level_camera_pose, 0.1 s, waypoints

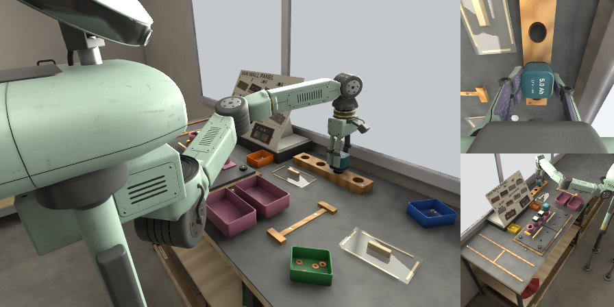R 341 432 843, 0 100 0, 83 0 56, 51. Base. Camera 514, -3 42 91, 100 7 0
R585608461500600500583500556051 B500500500

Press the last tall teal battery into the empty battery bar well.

R585608461500600500584500555042
